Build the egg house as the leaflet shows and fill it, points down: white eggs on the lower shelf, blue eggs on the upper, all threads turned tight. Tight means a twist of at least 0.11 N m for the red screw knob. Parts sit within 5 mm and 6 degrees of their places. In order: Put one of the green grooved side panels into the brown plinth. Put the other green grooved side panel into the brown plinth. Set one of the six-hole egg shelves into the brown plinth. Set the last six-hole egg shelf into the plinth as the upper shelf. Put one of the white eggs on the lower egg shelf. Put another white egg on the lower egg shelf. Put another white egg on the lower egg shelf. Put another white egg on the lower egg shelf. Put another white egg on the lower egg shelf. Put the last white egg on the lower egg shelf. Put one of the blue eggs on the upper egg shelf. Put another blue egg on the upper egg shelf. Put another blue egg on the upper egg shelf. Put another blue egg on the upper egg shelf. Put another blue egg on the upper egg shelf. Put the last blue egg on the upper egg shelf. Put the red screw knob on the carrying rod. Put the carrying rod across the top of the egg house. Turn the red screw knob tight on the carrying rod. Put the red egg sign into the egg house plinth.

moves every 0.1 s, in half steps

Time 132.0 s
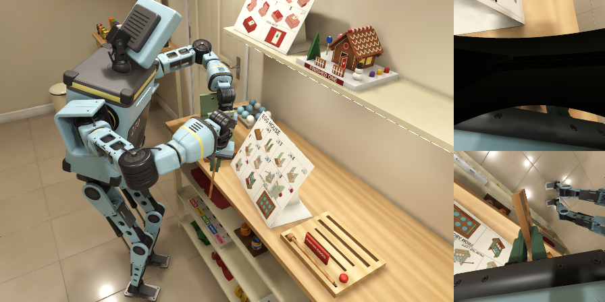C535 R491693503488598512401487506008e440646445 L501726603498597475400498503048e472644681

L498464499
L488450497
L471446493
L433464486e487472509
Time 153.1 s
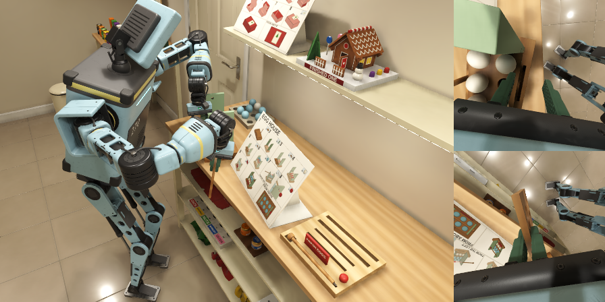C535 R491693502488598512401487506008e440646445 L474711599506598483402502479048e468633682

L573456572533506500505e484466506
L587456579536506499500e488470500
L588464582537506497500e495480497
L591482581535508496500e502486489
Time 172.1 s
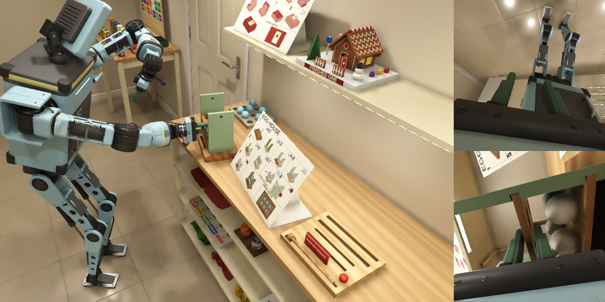C535 R486709608597499525501600501019e406676530 L391690638449586505498504400048e388627704

R491500498 L506502505500500497505
R478500495 L517504517499500494500
R461500488 L536510535500500490500
R440500481e501494462 L558518556500498484500
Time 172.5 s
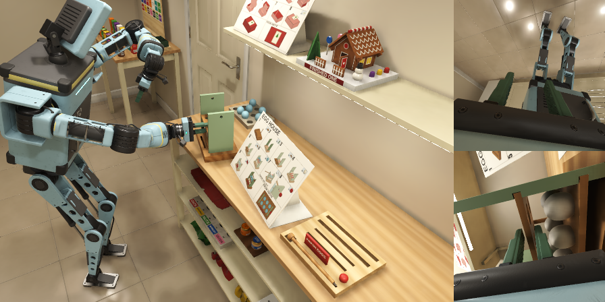C535 R483709607597499525501600501019e406676527 L393691641452588505498504400053e386628707

R434498461e500488443 L575524570499498479500
R444490433500498503500e495482418 L584526577499498476500
R455488410e488476402 L585526579499498473500
R458484400500498503500e481472398 L585524579499500473500
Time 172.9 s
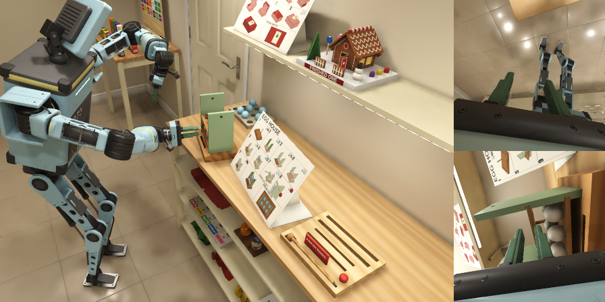C535 R469708593597501526499600501019e405672510 L412697659469595503501503400053e380632715

R458486397500498503500e473472395 L587526580500500474500
R459484399499496502500e465470395 L588526581500498474500
R463486404499496502500e458472403 L588526581500498474500
R466486412500498503500e454474415 L587524580499498473500
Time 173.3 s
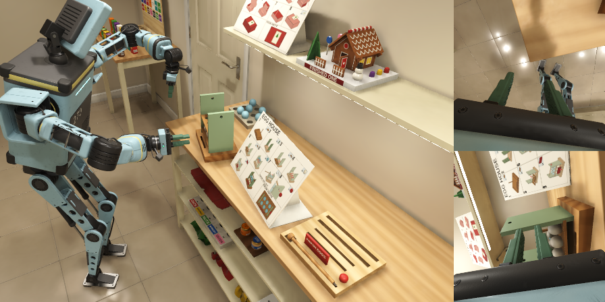C535 R461705571596503528497600500019e398666488 L430702677487599503503503400053e375637719

R472490430e460482433 L587524580499498473500
R482492456499500502500 L588524581499500473500
R491498477499500502500 L588526581500500474500
L590522580499498473500e507514498
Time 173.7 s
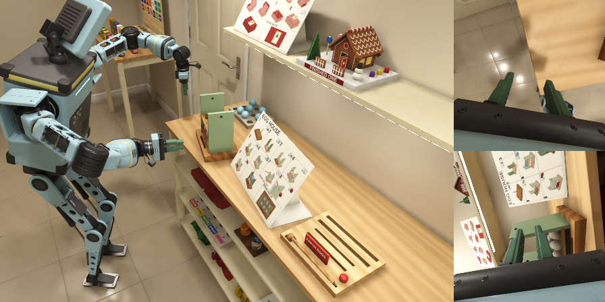C535 R456703560596504528496600500019e392663477 L449708695506600502504502400053e375641721

L584522575499498476500e511514493
L576518568501498477500e515516492
L562514554500500482500
L542512535500500487500
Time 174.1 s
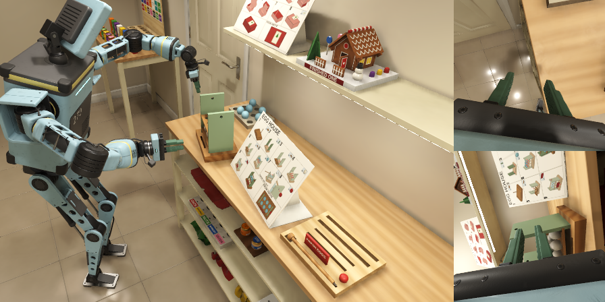C535 R456703560596505528495600500019e392663477 L464712711521598502505501400053e378644719

L524502518499500492500
hold
L503500500500500497500
hold
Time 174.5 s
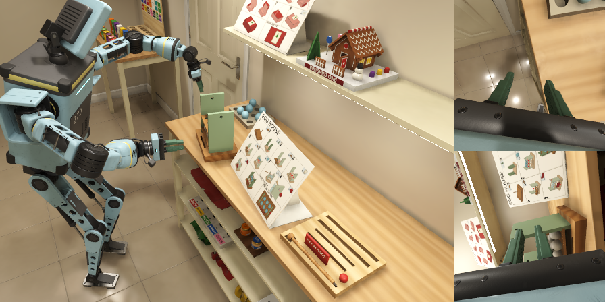C535 R456703560596504528496600500019e391663477 L467713713524597502505500400053e378645719

hold
B503500499
B513501496
L501502498 B526502491
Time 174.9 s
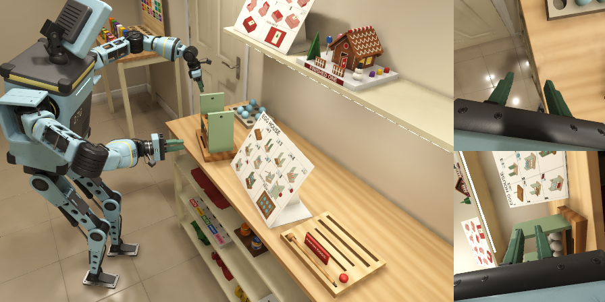C535 R457702559596504528496600500019e393663477 L469712712525597502505500400053e381645718

B539502487
B549502484
B556503482
B560503480
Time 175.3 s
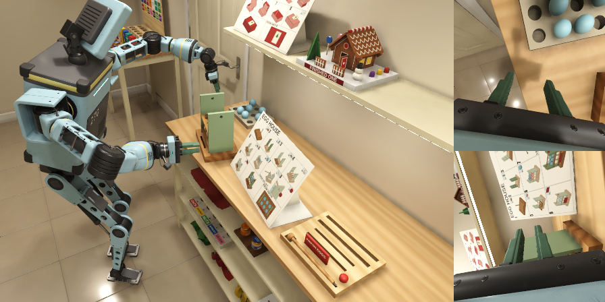C535 R477703553597504523496600500019e408663474 L496713705525597501500501400053e407645716

B560503480
B557503481
B551503483
B542502485
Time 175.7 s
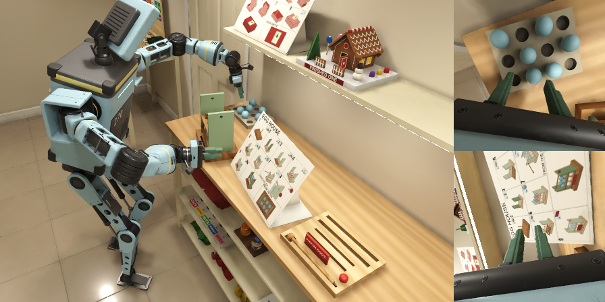C535 R501703544598505518495600500019e426663469 L528713695525597499494500400053e440645711

B530502489
B517501494
hold
hold
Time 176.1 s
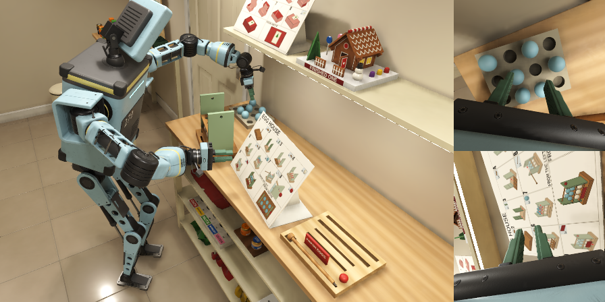C535 R509703541599505516495600500019e433663467 L540713691524597499492501400053e452645709

hold
hold
hold
hold
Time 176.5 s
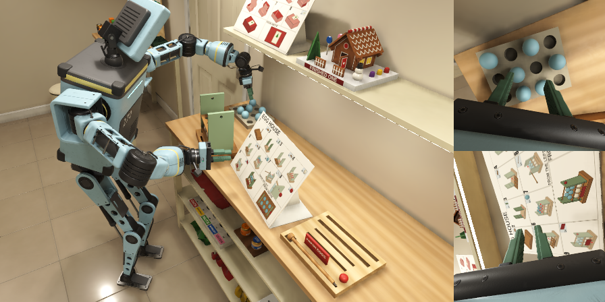C535 R508703541599504516496600500019e432663467 L539713691525597499492500400053e451645709

hold
hold
hold
hold
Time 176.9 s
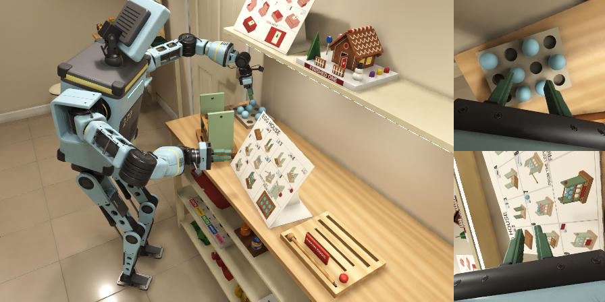C535 R508703541599504516496600500019e432663467 L539713691525597499492500400053e451645709

L494506491501508506500
L486512482503516511500
L475522468505530518500
L467530458508540524500
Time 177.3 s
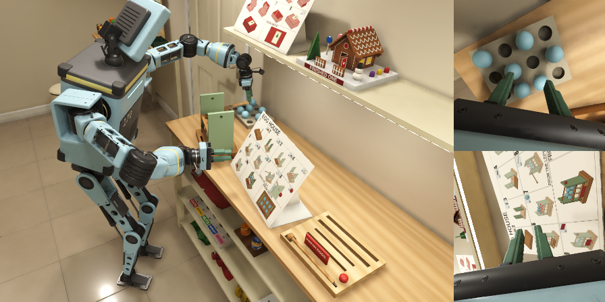C535 R508703541599504516496600500019e432663467 L536715687517599498479501402053e453646707

L467536455509540527500
L471538463507534523500
L481538478503522514500
L493532493
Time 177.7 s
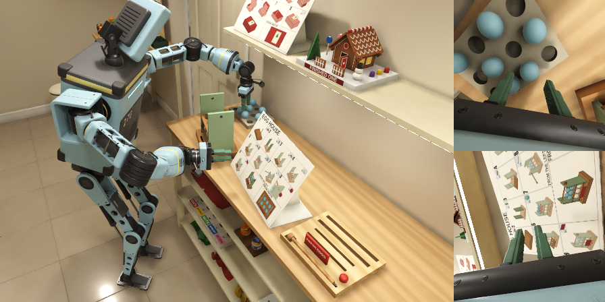C535 R508703541599504516496600500019e433663467 L530723679500600500456500410053e458649701

L500520500
L500506500500500500500
hold
hold
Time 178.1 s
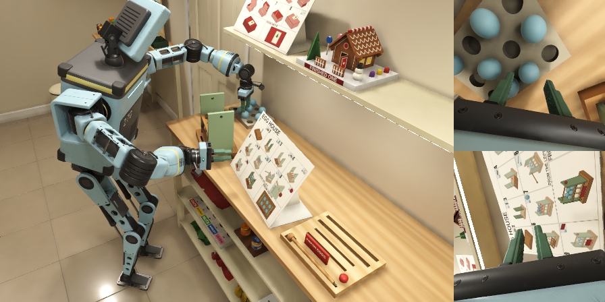C535 R508703541599504516496600500019e432663467 L529726679500600500455500411053e459650701

L500512500
L500524500e503504495
L500536500e507512493
L500542500500502500500e504516493
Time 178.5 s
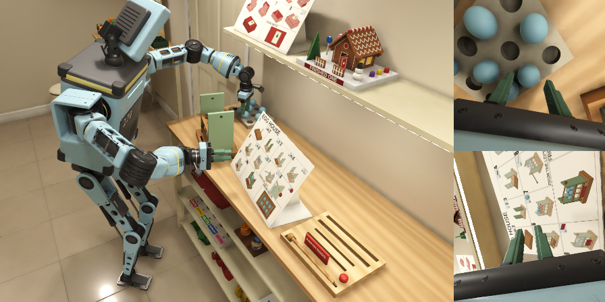C535 R508703541599504516496600500019e432663467 L530730679500600500455500411053e459651700

L499538502
L501524503500500500485
L500512500
hold
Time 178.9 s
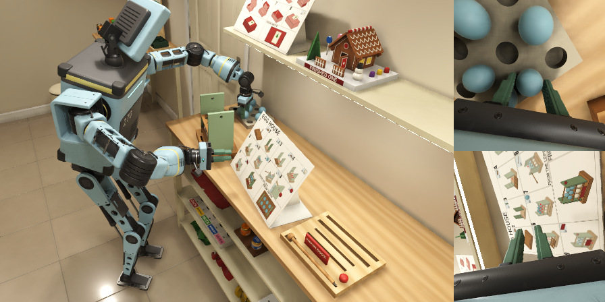C535 R508703541599504516496600500019e432663467 L529737680500600500454500411042e460654699

hold
L500496500
L500484500
L500464500
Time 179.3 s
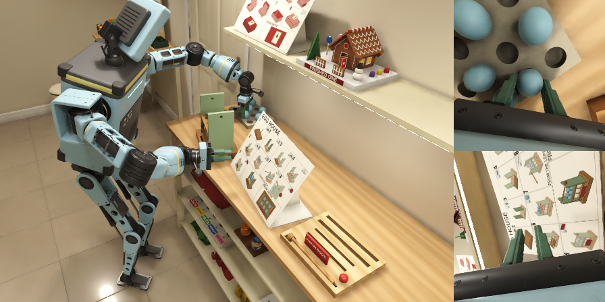C535 R508703541599504516496600500019e432663467 L529735679500600500454500411042e460654699

L498438499
L495420492
L486428463503502499500e492460505
L475448427e501462494
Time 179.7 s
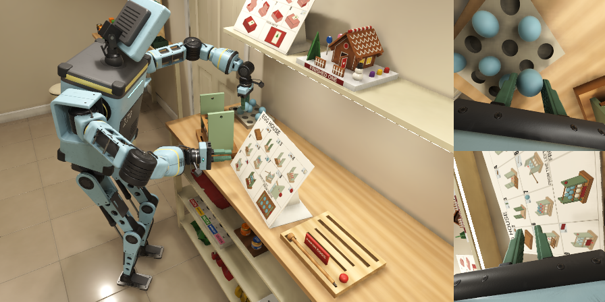C535 R508703541599504516496600500019e432663467 L529722678500600500454500411042e458647701

L471460404503504499500e508468484
L472464395e518476471
L477458391501502503500e521474459
L479460390500500504500e527478449
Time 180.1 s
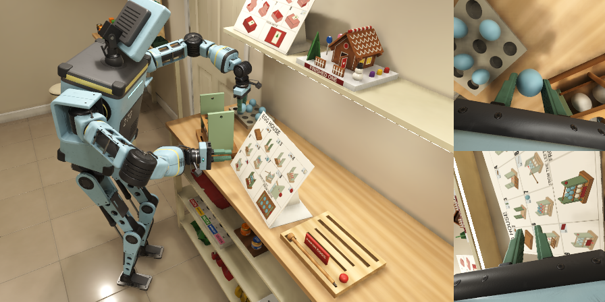C535 R508703541599504516496600500019e432663467 L523712653500600502452502412042e461640695

L483452392498502503500e524472447
L481450398
L482444404497504501500
L481452417497506501500
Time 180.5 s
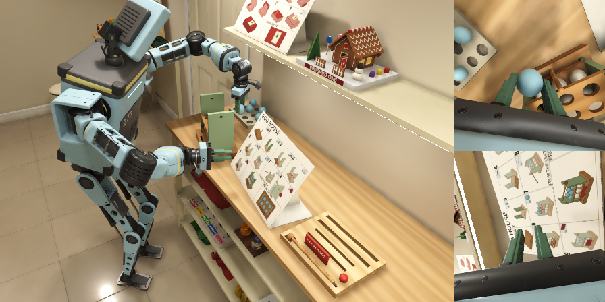C535 R508703541599504516496600500019e432663467 L519700631499600501450501413042e466635684

L486464439
L492480464
L498492485
L499496497
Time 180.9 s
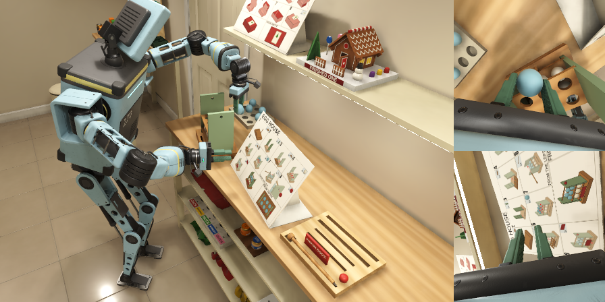C535 R508703541599504516496600500019e432663467 L518695621499600501449500414042e468632679

Le498492499
L500500500500502500500
hold
L500500500
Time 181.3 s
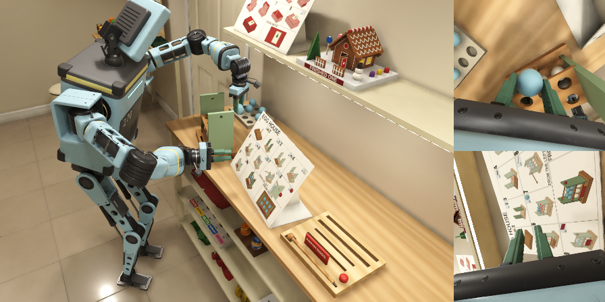C535 R508703541599504516496600500019e432663467 L517695621499600501448500414042e468632678

hold
hold
hold
L499500502
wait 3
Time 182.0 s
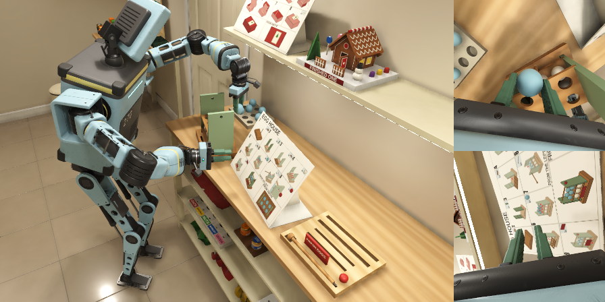C535 R508703541599504516496600500019e432663467 L517695622499600501448500414042e467632679

L483500497
L462502493
L436502488
L414504483e485488528
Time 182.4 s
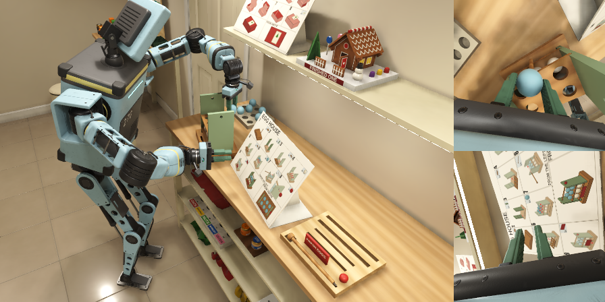C535 R508703541599504516496600500019e432663467 L507695619499600501448500414042e466631682

L401504480e485486524
L401508480e487484518
L416516483499502502500
L435528487
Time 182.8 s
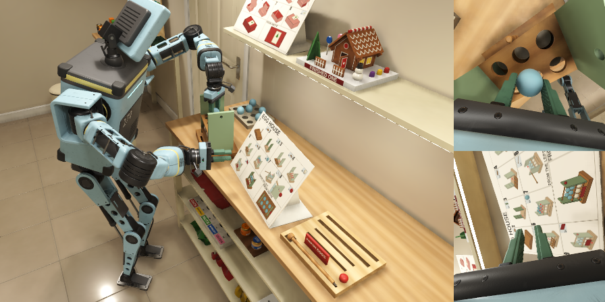C535 R507703541599504516496600500019e432663467 L487698615499600500448500415042e463628686

L460536492
L482540496
L494536499
L498526499
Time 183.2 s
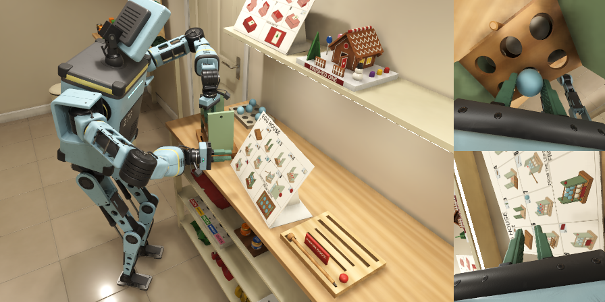C535 R508703541599504516496600500019e433663467 L483706614499600500448500415042e464631686

L500514500
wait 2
L500504500
L499506497
hold
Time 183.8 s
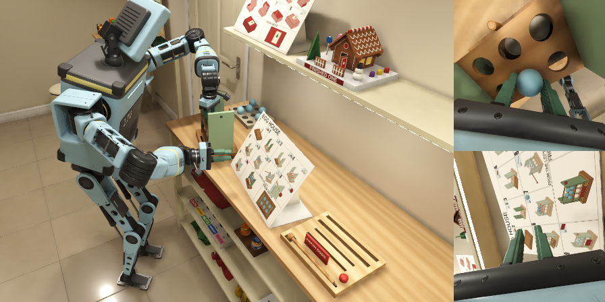C535 R508703541599504516496600500019e432663467 L483707614499600500448500415042e465632685

L500506500500500500510
L500506500500500500506
hold
hold
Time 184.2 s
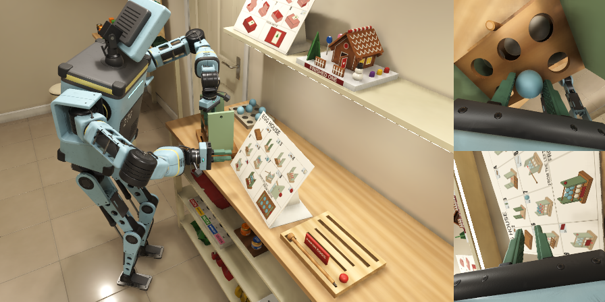C535 R508703541599504516496600500019e433663467 L483708614499600500448500415048e465632685

L500496500
L500484500
L500470500
L503452502e489470503
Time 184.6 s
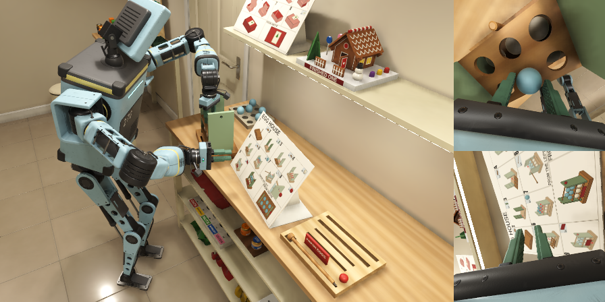C535 R508703541599504516496600500019e432663467 L483704614499600500448500415048e464631686

L513442506
L549458512
L587484519
L607496522
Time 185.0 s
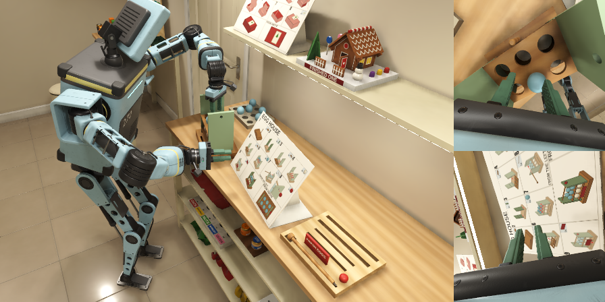C535 R507703541599504516496600500019e432663467 L491696616499600500448500415048e463628686

L610498524e515512476
L606504531500502496500e513514480
L599512538498504492500e511522490
L589528554496510483500e500524514
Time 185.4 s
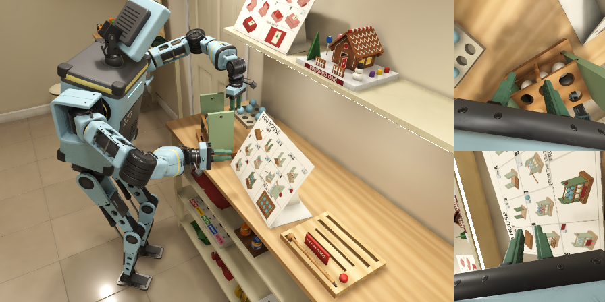C535 R508703541599504516496600500019e432663467 L517696624501600499446500416048e466632682

L577544570495514478505e490528539
L568546580493512474500e482532555
L560550585493512474500e478534557
L557548586493510477500
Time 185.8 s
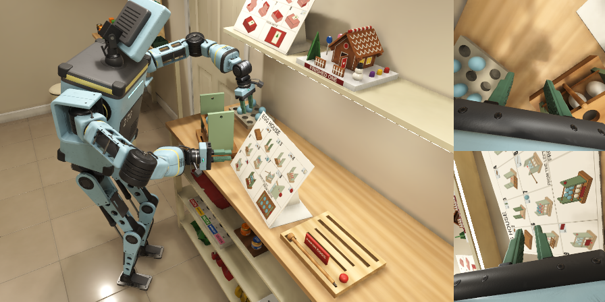C535 R508703541599504516495600500019e433663467 L532707641518598494439506421053e463639692

L556542587490508482500
L552544590489506488500
L550540590485506493500
L545540587485506498500
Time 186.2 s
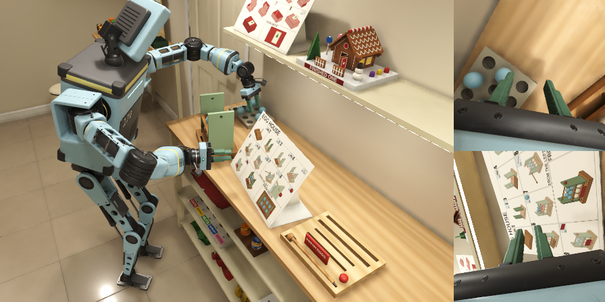C535 R508703541599504516496600500019e432663467 L543716661526595484435505424053e459649700

L538540578487506501500e505536496
L526540549493504500500e509528489
L513538517e506522490
L503524502498502499500
